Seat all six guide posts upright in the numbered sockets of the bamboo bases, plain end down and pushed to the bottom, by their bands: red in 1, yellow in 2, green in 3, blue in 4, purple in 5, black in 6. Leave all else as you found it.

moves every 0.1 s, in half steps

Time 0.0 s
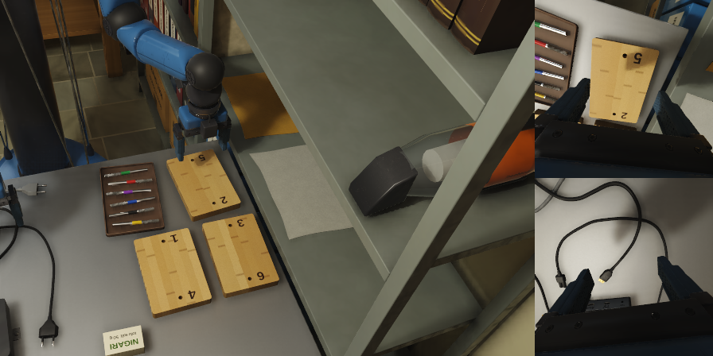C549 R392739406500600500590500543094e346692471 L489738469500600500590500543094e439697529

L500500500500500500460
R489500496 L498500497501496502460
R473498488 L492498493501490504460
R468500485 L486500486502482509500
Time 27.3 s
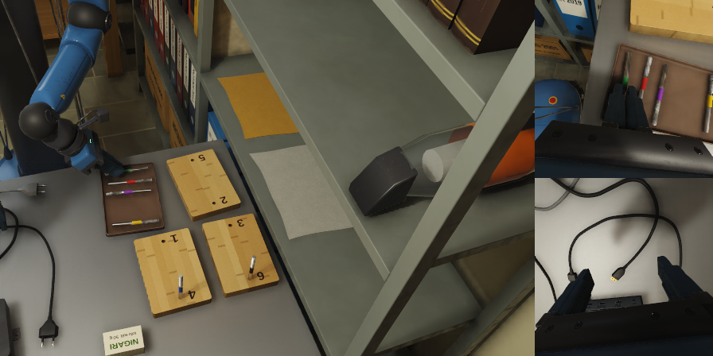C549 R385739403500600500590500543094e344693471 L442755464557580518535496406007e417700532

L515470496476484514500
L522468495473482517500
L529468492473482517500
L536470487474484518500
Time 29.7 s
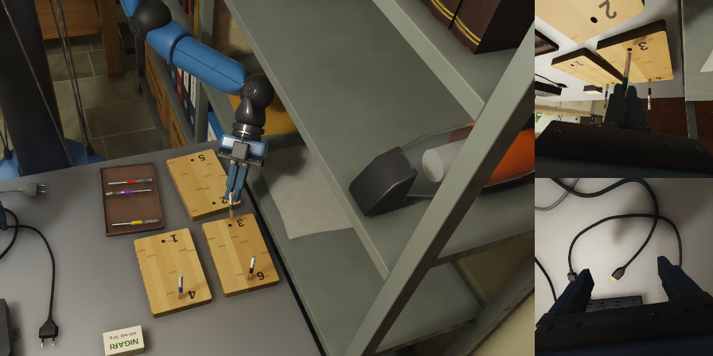C549 R385739403500600500590500543094e344693471 L508735433486570430596494474007e454691524

L508504494490492513500
L502504499492494509500
L500502500494498505500
hold
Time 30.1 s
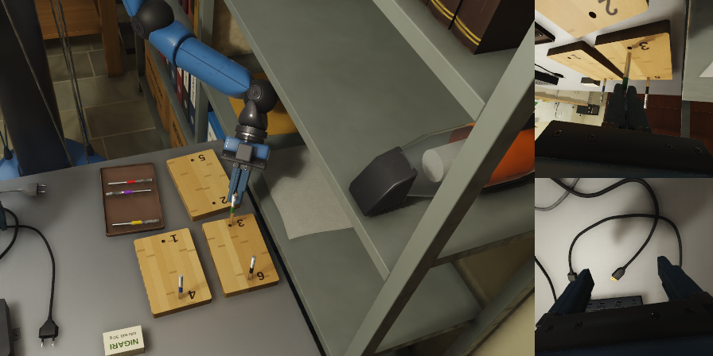C549 R385739403500600500590500543094e344693471 L509736432484564425598500479007e455691524

hold
L498500501
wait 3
L500504500
L498508501
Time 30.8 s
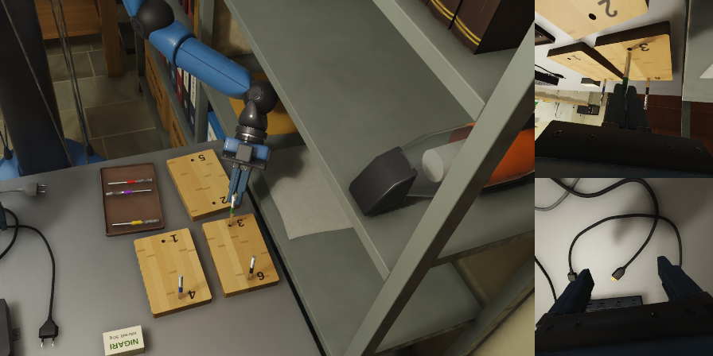C549 R385739403500600500590500543094e344693471 L509737432483564425598500478007e455691524

L498508501
L500508500
L500508500
L500506500
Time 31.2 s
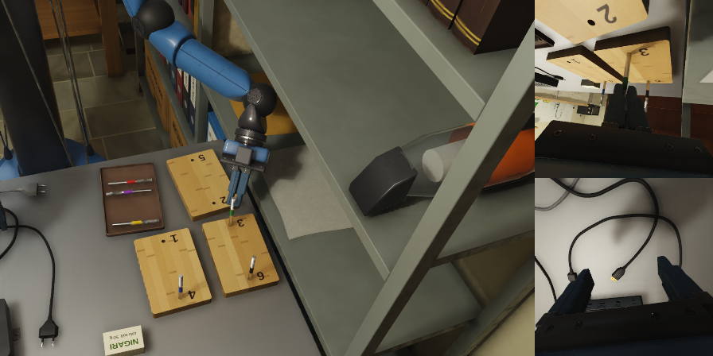C549 R385739403500600500590500543094e344693471 L509739432483564425598500478007e455691524

L500504500
hold
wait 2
L498506501
L498514501
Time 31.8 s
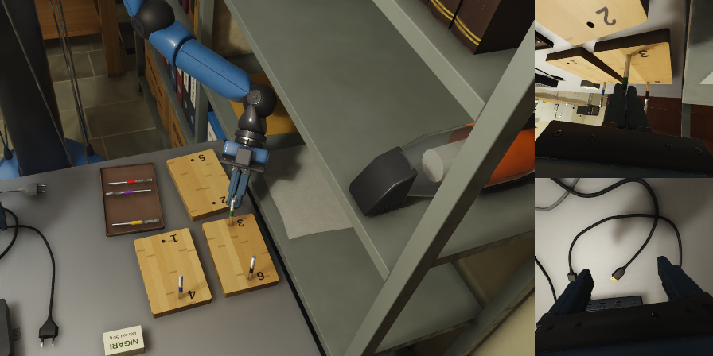C549 R385739403500600500590500543094e344693471 L509740432484564425598500478007e455691524

L500516500
L500512500501500502510
L500506500501500502509
hold
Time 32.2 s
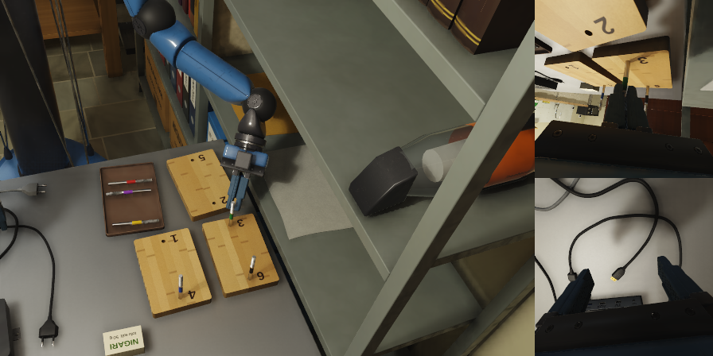C549 R385739403500600500590500543094e344693471 L509742432483564425598500478007e456690524

hold
hold
hold
hold
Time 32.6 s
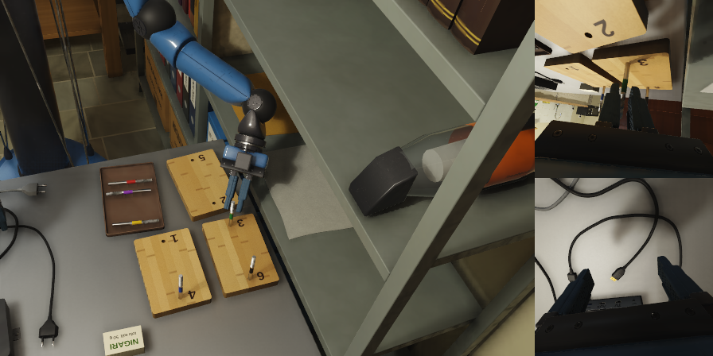C549 R385739403500600500590500543094e344693471 L509743432483564425598500478016e456690524

hold
hold
L501496507503502495500
L501492514510506490500
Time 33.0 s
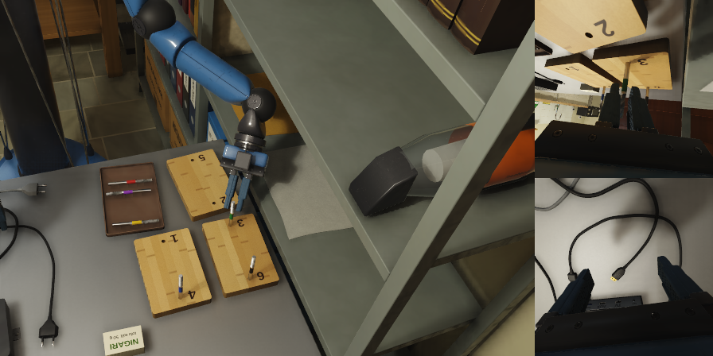C549 R385739403500600500590500543094e344693471 L509743432483564425598500478016e456690524

L496490524516512485500
L490490529521516481500
L480492529521516478500
L473492527522518477500
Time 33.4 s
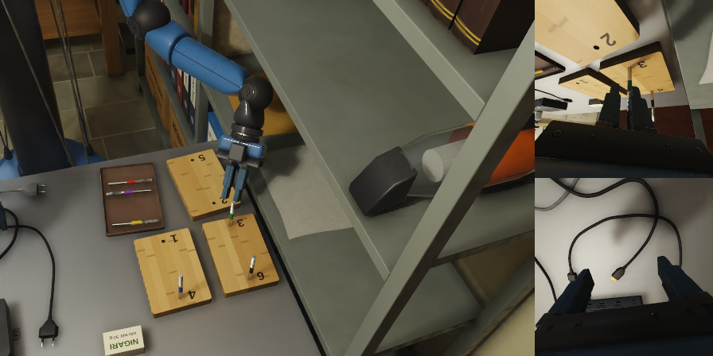C549 R385739403500600500590500543094e344693471 L507741437486575436594491468016e452692525

L463496524524518478500
L457498519524518478500
L450500517522518477500
L447500517522516477500
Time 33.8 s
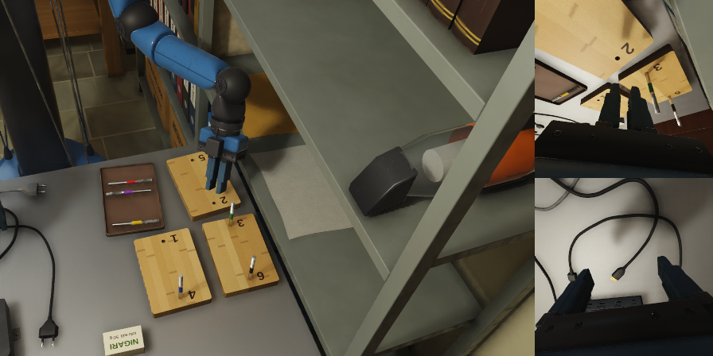C549 R385739403500600500591500543094e344693471 L497740443494588454585480451016e444695527

L443504515524516478500
L439504513524518478500
L435506511522518477500
L433506510522518477500
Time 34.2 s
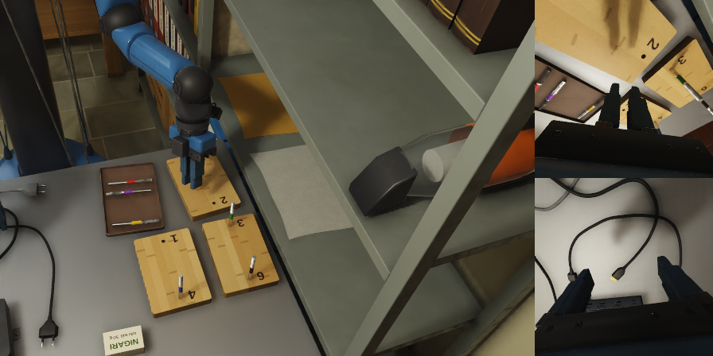C549 R385739403500600500590500543094e344693471 L484741446505595470574476437016e436698529

L433508510524518478500
L432508508524518478500
L432508508522518477500
L434508507522516477500
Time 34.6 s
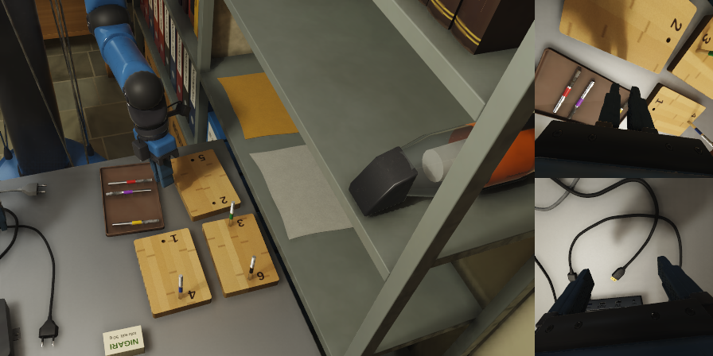C549 R385739403500600500590500543094e344693471 L469743448520597486560476424016e428699530

L437510507524516478500
L440510505524518478500
L443512505524518478500
L447512504522516477500
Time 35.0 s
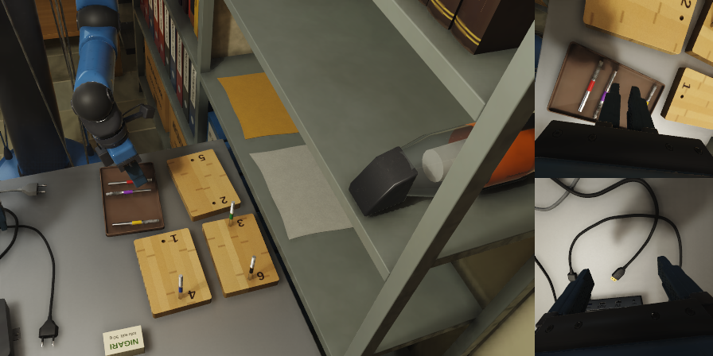C549 R385739403500600500590500543094e344693471 L455745449536593500545482413016e423699528

L451512503522516477500
L456512502522518480500
L464512500522518480500
L474514500522516480500
